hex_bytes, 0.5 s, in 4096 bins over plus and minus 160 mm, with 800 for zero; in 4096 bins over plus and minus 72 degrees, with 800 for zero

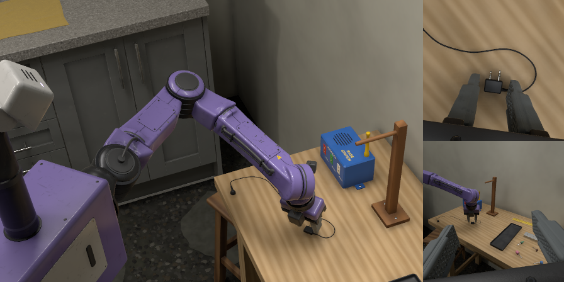R -147 956 624, 62 7 78, 77 -24 -59, 94. L 131 1308 1179, 17 95 26, 83 0 -56, 36. Camera 1339, -5 65 75, 100 8 0

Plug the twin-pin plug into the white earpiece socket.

80080080080080080000070E8077807FBAB27FD9E3
